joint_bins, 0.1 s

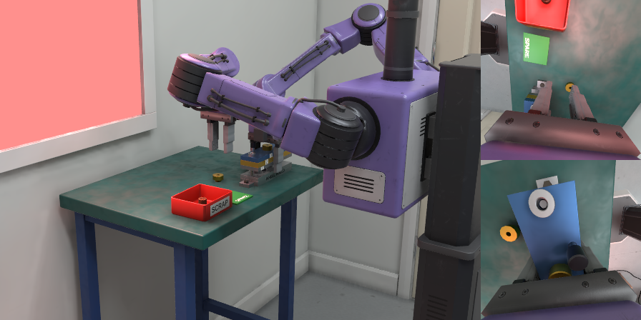R joints 131 26 41 109 -41 -67 -17, 465 -128 31, 0 0 -100, -100 -5 0, 61. L joints 109 19 78 87 -40 -103 10, 508 21 112, 0 0 -100, 100 5 0, 36. Torso joints 637. Base. Camera -453 1236 538, 57 -77 -29, -80 -60 1

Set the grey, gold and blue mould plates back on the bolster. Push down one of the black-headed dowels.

128 127 128 129 128 129 129 137 128 128 128 128 128 128 128 97 128 128 128 128
